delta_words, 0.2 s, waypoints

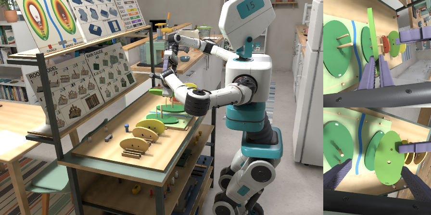R 17 486 1586, -18 87 -47, -32 -50 -81, 125. L 27 512 1479, 4 58 82, 21 -80 56, 10. Base. Camera 1574, -1 38 93, 100 4 0

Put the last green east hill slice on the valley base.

R right 0 L right 15 up 1 away 35 tipaway 5 tipright 2 close 9 B500500500
